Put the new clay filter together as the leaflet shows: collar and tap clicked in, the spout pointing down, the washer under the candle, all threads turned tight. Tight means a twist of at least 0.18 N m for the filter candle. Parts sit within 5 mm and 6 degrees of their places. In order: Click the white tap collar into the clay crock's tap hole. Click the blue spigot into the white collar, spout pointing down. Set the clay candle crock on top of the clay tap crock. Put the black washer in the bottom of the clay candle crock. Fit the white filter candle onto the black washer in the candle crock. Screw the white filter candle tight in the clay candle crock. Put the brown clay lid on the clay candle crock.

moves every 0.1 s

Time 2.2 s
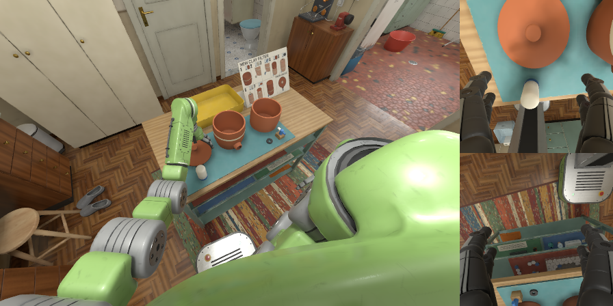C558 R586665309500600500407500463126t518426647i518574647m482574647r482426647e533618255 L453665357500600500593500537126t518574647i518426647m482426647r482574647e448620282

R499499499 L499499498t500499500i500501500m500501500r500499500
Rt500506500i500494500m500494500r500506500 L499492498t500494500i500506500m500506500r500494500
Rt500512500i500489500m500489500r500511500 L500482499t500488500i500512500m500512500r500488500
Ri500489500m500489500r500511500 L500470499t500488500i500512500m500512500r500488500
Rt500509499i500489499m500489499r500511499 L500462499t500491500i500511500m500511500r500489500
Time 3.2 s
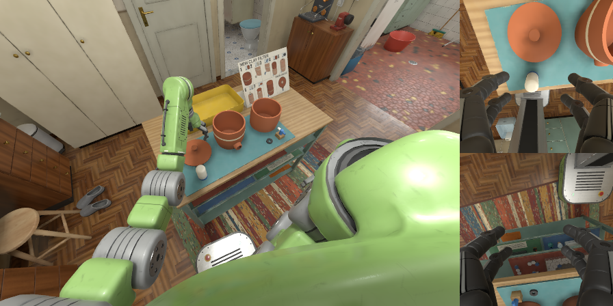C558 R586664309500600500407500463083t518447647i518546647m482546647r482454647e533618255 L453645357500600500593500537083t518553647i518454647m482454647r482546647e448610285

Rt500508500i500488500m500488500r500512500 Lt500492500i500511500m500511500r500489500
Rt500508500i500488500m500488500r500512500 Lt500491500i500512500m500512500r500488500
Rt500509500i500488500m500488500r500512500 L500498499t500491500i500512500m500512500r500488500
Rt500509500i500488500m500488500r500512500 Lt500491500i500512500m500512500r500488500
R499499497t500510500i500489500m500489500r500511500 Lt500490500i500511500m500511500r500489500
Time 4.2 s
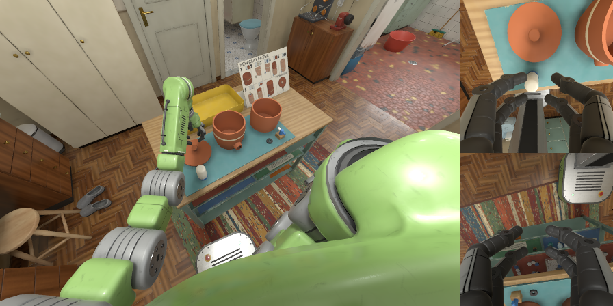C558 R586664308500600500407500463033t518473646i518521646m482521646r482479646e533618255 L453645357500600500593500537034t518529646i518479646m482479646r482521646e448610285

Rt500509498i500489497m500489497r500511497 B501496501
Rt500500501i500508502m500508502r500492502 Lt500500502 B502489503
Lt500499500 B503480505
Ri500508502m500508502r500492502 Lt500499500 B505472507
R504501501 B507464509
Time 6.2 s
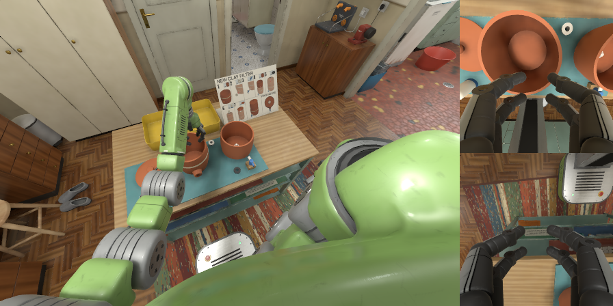C558 R585664308500600500407500463031t518476646i518523647m482523647r482477647e530618253 L452645356500600500593500537031t518523647i518477647m482477647r482523647e445610284

B503483505
B501492502
hold
hold
hold
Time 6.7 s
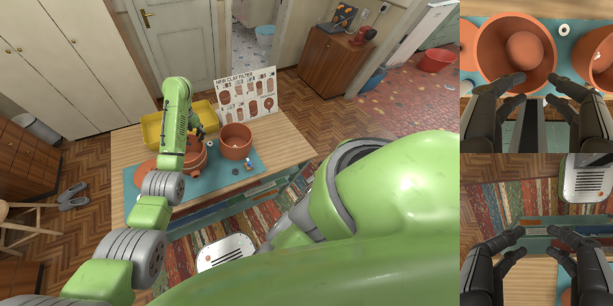C558 R586664308500600500407500463031t518476646i518523647m482523647r482477647e533618255 L452645357500600500593500537031t518523647i518477647m482477647r482523647e448610285

hold
hold
hold
hold
hold
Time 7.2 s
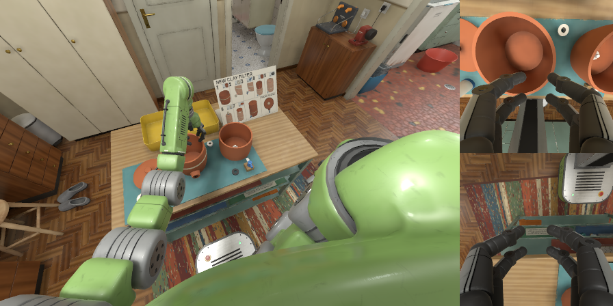C558 R586664308500600500407500463031t518476646i518523647m482523647r482477647e533618254 L453645356500600500593500537031t518523647i518477647m482477647r482523647e447610285

hold
hold
R500499510 L494497498502501501500
R500500521 L489495497503502502500
R497499531500498500500 L485492495502501502500
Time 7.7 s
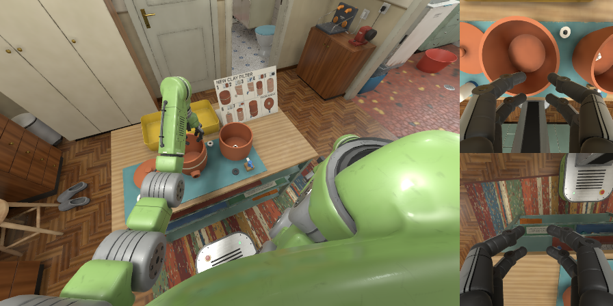C558 R586664314500600500407500462031t518476646i518523647m482523647r482477647e535619257 L450643356498600502593501536031t518523647i518477647m482477647r482523647e447610284

R491499534500494501500 L485490491500499500500
R477498538500484503500 L485489488499499499500
R462497539500476504500 L485489487498499499500
R452496538501471504500 L486489488498499499500
R448496536501469505500 L490491490499499499500
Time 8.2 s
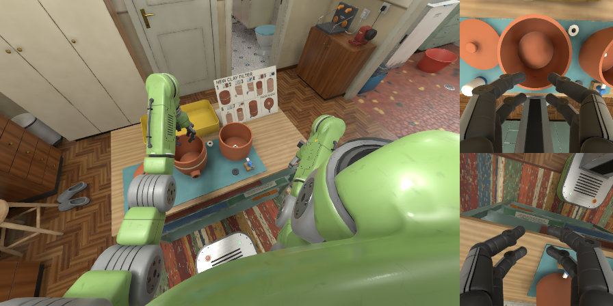C558 R570664334495600498426495432031t518476646i518523647m482523647r482477647e540617266 L443638351500600501593500537031t518523647i518477647m482477647r482523647e443604279

R447496535501467505500 L494495494
R446496535502467504500
R445496534502467504500
R445495532502468504500
R444494531502468503500
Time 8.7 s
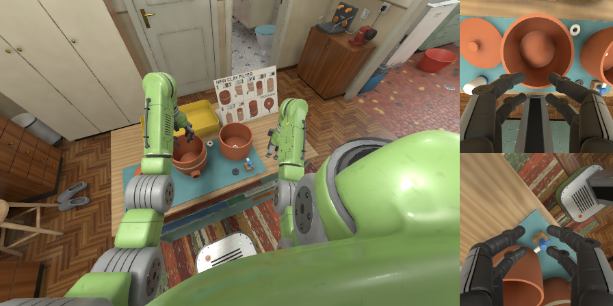C558 R542662352491599494476492403031t518476646i518523647m482523647r482477647e538614278 L442638350500600500593500538031t518523647i518477647m482477647r482523647e443603278

R444494530503467502500
R443495529503467502500
R443495528503467502500
R442495528503467502500
R442496528503467501500
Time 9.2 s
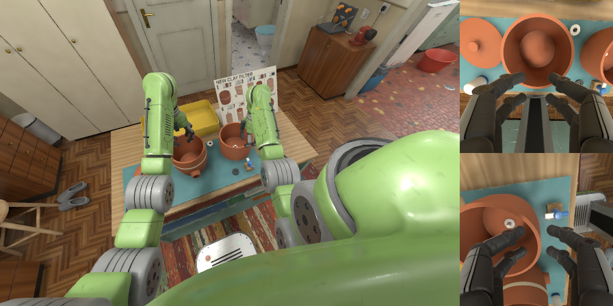C558 R513660367493599493534495406031t518476646i518523647m482523647r482477647e530609294 L442638350500600500593500538031t518523647i518477647m482477647r482523647e443603278

R441497527503466500500
R441497526503466500500
R440497525503465500500
R441498524504465500500
R441502523505464500500
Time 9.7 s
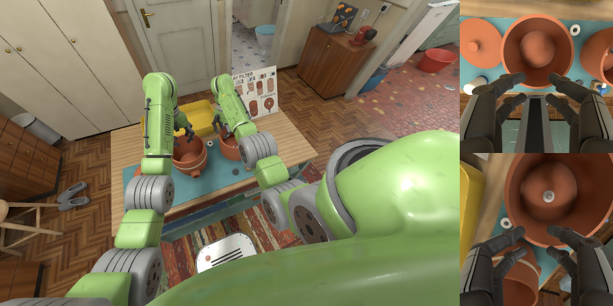C558 R483660380499600494582497442031t518476646i518523647m482523647r482477647e515601311 L442638350500600500593500538031t518523647i518477647m482477647r482523647e443603278

R442506521505465500500
R448515517505468500500
R458524513505473501500
R478528506504484502500
R494525502
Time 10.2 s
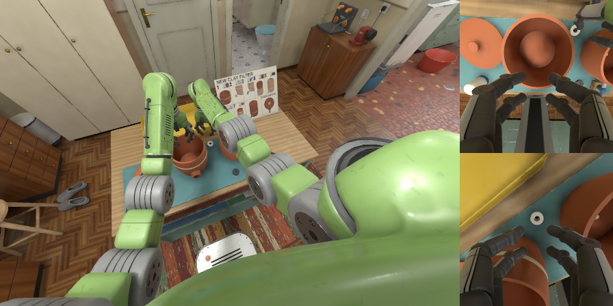C558 R464670387501600499598499482031t518476646i518523647m482523647r482477647e500594320 L443638350500600500593500538031t518523647i518477647m482477647r482523647e444603277

R502516499502500501500
hold
hold
hold
hold
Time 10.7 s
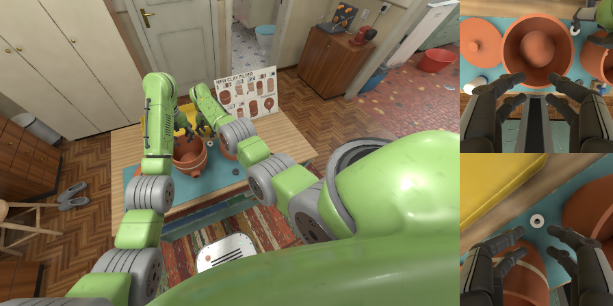C558 R463673388500600500598500482031t518476646i518523647m482523647r482477647e500596320 L442638350500600500593500538031t518523647i518477647m482477647r482523647e443603278

hold
R502499498 L500499498
L500498497
hold
hold
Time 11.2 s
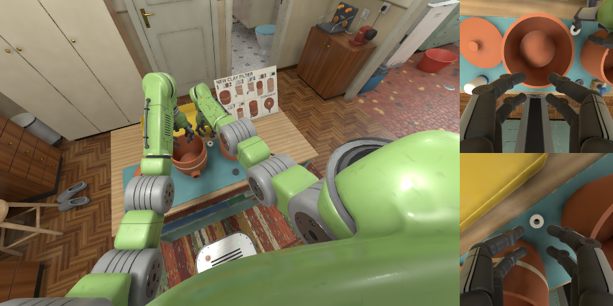C558 R464673388500600500598500482031t518476646i518523647m482523647r482477647e500597320 L442637350500600500593500538031t518523647i518477647m482477647r482523647e443603277

L500499499
hold
R501501498e499502503 L500501499
R501507498e499509503 L500508498e499507502
R501516498e499517503 L500516498e499515502
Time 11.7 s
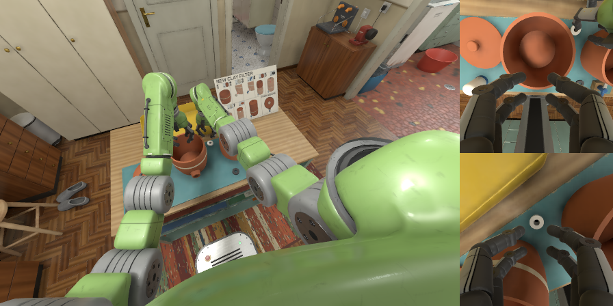C558 R464673388500600500598500482031t518476646i518523647m482523647r482477647e500596320 L442638350500600500593500538031t518523647i518477647m482477647r482523647e443602277

R501523498e499521503 L500523498e499523502
R501527498e499523503 L500527499e499527502
R500526499e499523503 L500527499e499527502
R500522498e499523502 L500522499e499523503
R500514498e499519501 L500514498e499516503
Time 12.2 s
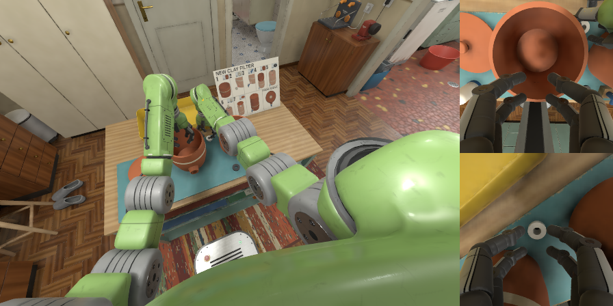C558 R464674388500600500598500482031t518476646i518523647m482523647r482477647e500596320 L442638350500600500593500538031t518523647i518477647m482477647r482523647e443602277

Re499510502
hold
L500499498
hold
hold
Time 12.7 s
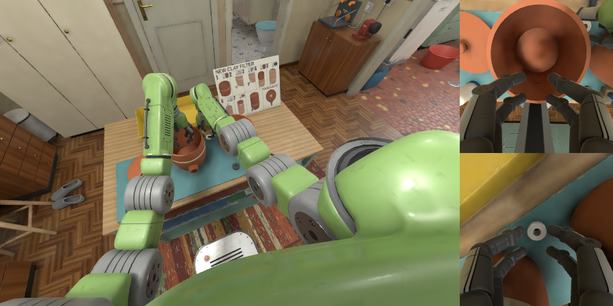C558 R464673388500600500598500482031t518476646i518523647m482523647r482477647e500598320 L442638350500600500593500538031t518523647i518477647m482477647r482523647e443603277

R501508499 L501511498499500499500t500496500i500504500m500504500r500496500
R502516499499500500500t500502500i500497500m500497500r500503500 L502525497497500498500t500495500i500505500m500505500r500495500e499509500
R502520498t500504500i500495500m500495500r500505500e498498506 L502539495495500498500t500495500i500505500m500505500r500495500e499511499
R501517498i500495500m500495500r500505500e498497504 L503545495495500498500t500495500i500505500m500505500r500495500e499512499
R501510498t500504500i500495500m500495500r500505500 L503548494494500497500t500495500i500505500m500505500r500495500
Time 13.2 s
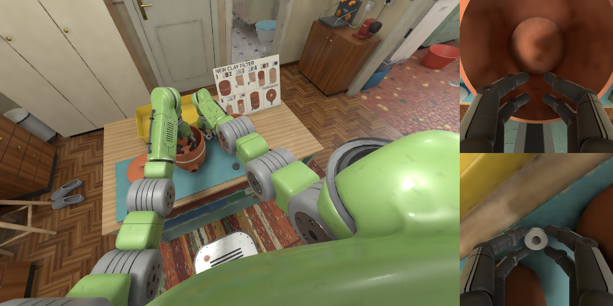C558 R464680388500600499598500482023t518480646i518519647m482519647r482481647e500596322 L444653348503600493593500538018t518517647i518483647m482483647r482517647e443606277

Rt500504500i500495500m500495500r500505500 L503548494493500497500t500495500i500505500m500505500r500495500
Rt500504500i500495500m500495500r500505500 L503544493492500496500t500495500i500505500m500505500r500495500
Rt500504501i500495500m500495500r500505500 L503540493490500496500t500495500i500505500m500505500r500495500
Rt500501500i500497499m500497499r500503499 L502532493491500496500t500495500i500505500m500505500r500495500
Rt500504498i500493497m500493497r500507497 L502525494492500496500t500495500i500506500m500506500r500494500
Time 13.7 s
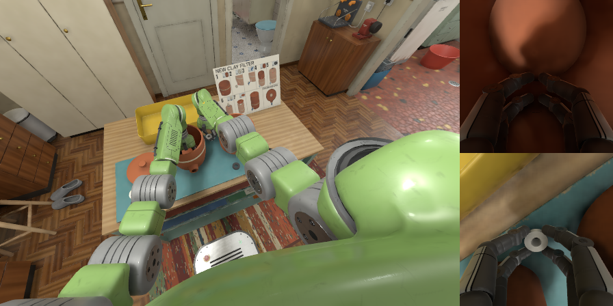C558 R464680388500600499598500482017t518483647i518516647m482516647r482484647e499596323 L445673345509597478593500538005t518510647i518489647m482489647r482511647e442610282

L501514496t500495500i500506500m500506500r500494500
Lt500497500i500503500m500503500r500497500
Rm500495498 L500501497t500496498i500506497m500506497r500494497
Lt500494497i500508496m500508496r500492496
Ri500495498 Lr500492497
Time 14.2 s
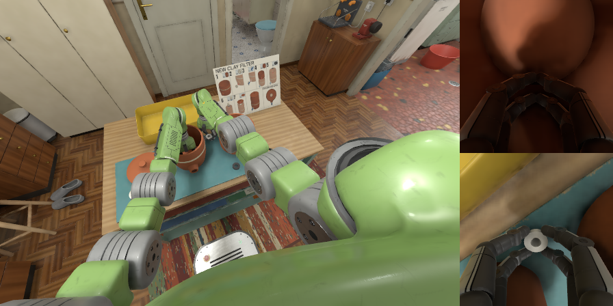C558 R464680388500600499598500482015t519483646i518515646m482514646r482485646e500596322 L445677345511596474593500538000t518506646i518494646m482494646r482506646e441610283

Lt500496499i500506498m500506498r500495498
hold
R501498497 Li500505498m500505498
hold
Lt500497498
R501499497 Lr500496498
hold
Lm500504498
hold
R501494497
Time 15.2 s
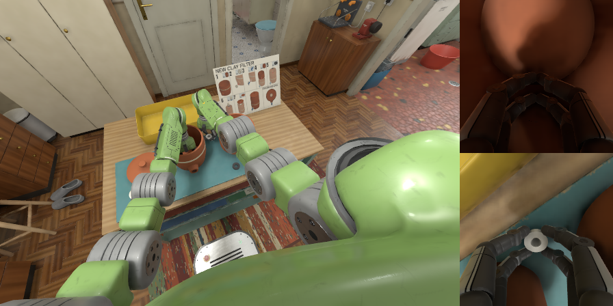C558 R464680388500600499598500482015t519484646i518515646m482515646r482485646e500597322 L445677345511596474593500538000t518506646i518494647m482494646r482506646e441610283

R501485497
R500476498501500500500 Li500504498
R499470499503501500500e502500494
R498462501507503501500e504507487 Lt500497498
R498454501513505502500 Lr500496498
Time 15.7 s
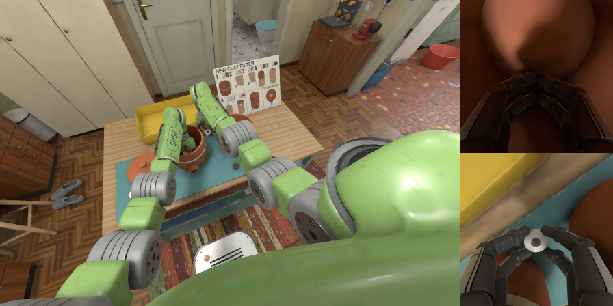C558 R464669389499600504598501480015t519484646i518515646m482514646r482486646e501599318 L445678345511596474593500538000t518506646i518493646m482494646r482506646e441610283

R501451496518506504500 Lt500498499
R507456488521505504500
R514463481522505504500
R517471474522504503500
R519478467523503501500
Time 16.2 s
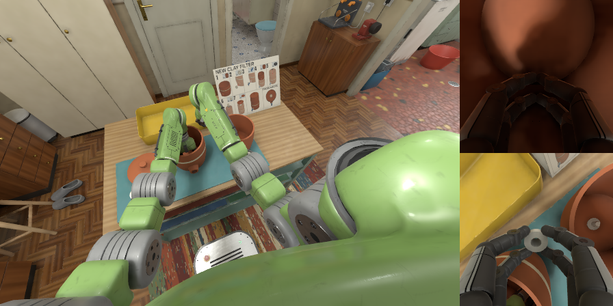C558 R467649385494593536595516475015t519484646i518515646m482514646r482486646e511614296 L445678345511596474593500538000t518506646i518494646m482494646r482506646e441611284

R520485461523502499500
R520493454524501497500
R520500447525500495500 Lm500503498r500497498
R515509443525498493500
R507519441524495492500
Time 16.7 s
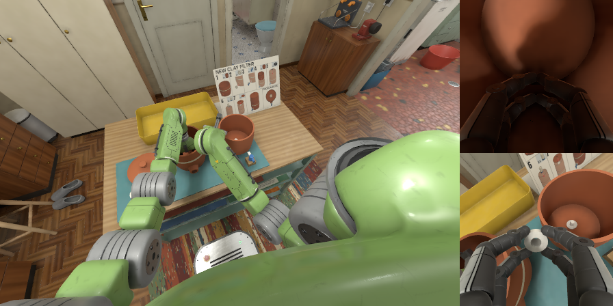C558 R477644361498567574596522483015t519484646i518515646m482514646r482486646e529629262 L445678345511596474593500538000t518506646i518494646m482494646r482507646e441610284

R498527443523493492500
R489533446523491492500
R482536450522489494500
R477538452521487495500
R475539453521485495500
